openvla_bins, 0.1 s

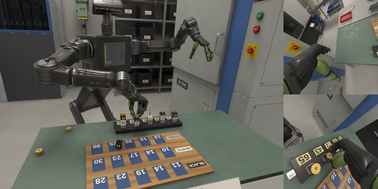R -27 102 874, -4 94 33, 70 -21 68, 18, tips 14 31 123, 24 64 125, 6 63 125, -9 40 61, -21 39 55. L 348 -218 1049, -3 94 34, -71 -26 65, 96, tips 15 12 123, 21 -106 124, 4 -106 125, -13 -107 122, -28 -104 102. Base. Camera 480, 3 -94 -34

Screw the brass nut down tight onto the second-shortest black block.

128 128 128 127 153 138 7 128 128 128 128 128 128 128 128 128 128 128 128 128 128 128 128 128 128 128 128 128 255 128 128 128 128 128 128 128 128 128 128 128 128 128 128 128 128 128 128
